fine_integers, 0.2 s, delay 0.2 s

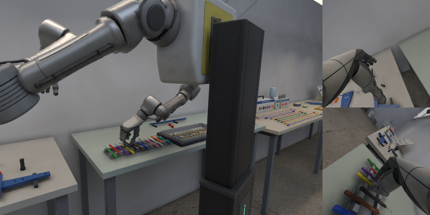R 387 40 896, 24 -2 -97, 25 97 4, 4, tips 16 36 134, 17 65 135, 6 48 80, -11 43 72. L 501 338 1174, 0 0 -100, -100 0 0, 104, tips 9 10 133, 25 -112 135, 6 -113 135, -11 -113 131. Base. Camera -341 658 1261, 63 -75 -18, -77 -64 2
38707,4042,89563,3736,28711,199,407,1615,3585,13393,1705,6472,13525,641,4753,8012,-1076,4317,7150,50078,33769,117405,22196,-22194,-1,10370,877,992,13309,2490,-11246,13485,648,-11258,13531,-1138,-11328,13127,0,0,0

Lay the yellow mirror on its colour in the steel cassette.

38580,3850,87618,3734,28709,215,411,1597,3575,13394,1615,6522,13508,633,4736,8076,-1075,4307,7159,50051,33742,117422,22200,-22206,-2,10370,877,992,13309,2490,-11246,13485,648,-11258,13531,-1139,-11328,13127,-7,3,1
